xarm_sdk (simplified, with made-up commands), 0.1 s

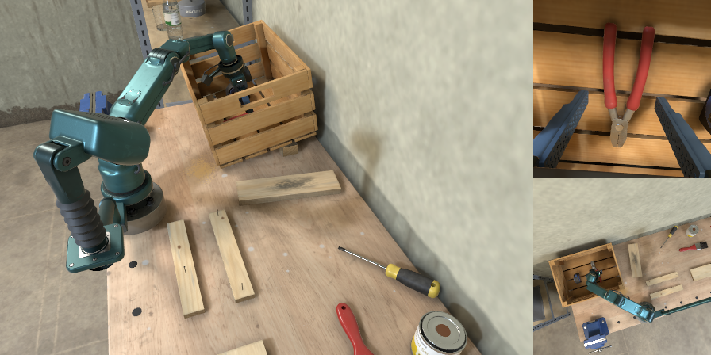R 367 259 68, 25 0 -97, 0 100 0, 80. Camera 106 -759 682, 22 73 -64, 95 -31 -3
arm.set_servo_cartesian([366.6, 259.2, 68.1, -179.9, 14.5, -179.9])
arm.set_gripper_position(850)

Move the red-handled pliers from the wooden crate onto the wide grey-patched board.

arm.set_servo_cartesian([369.1, 259.3, 49.8, -180.0, 14.5, -179.9])
